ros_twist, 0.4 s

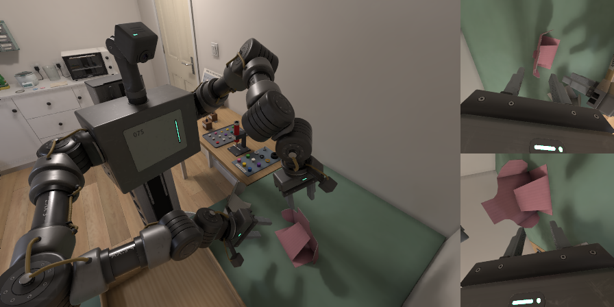R 553 57 105, 33 77 -55, -25 -48 -84, 50. L 622 126 232, 15 21 -96, -45 -85 -26, 50. Base. Camera 746 -273 671, -56 58 -60, 73 68 -2

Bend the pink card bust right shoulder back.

right_twist: {linear: {x: 0.000, y: 0.000, z: 0.001}, angular: {x: 0.00, y: 0.00, z: 0.00}}
right_gripper: {position: 0.050}
left_twist: {linear: {x: -0.003, y: -0.003, z: 0.012}, angular: {x: 0.00, y: 0.00, z: 0.00}}
left_gripper: {position: 0.050}
cmd_vel: {linear: {x: 0.000, y: 0.000}, angular: {z: 0.000}}
